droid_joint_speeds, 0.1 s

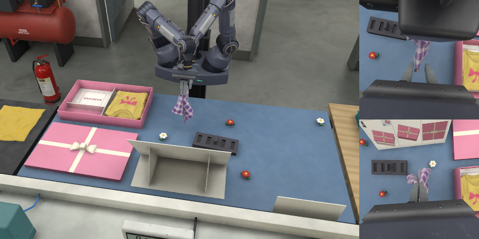R joints -20 44 23 72 -47 69 -128, 564 22 236, 34 0 -94, 0 -100 0, 2. L joints -61 29 -31 107 -27 37 50, 464 22 196, 45 0 -89, 0 -100 0, 29. Torso joints 486. Base. Camera 1776 214 1213, -72 -12 -69, -17 98 0

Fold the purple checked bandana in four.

[0.00, 0.00, 0.00, 0.00, 0.00, 0.00, 0.00, 0.99, 0.00, 0.00, 0.00, 0.00, 0.00, 0.00, 0.00, 0.78, 0.000, 0.000, 0.000, 0.00]
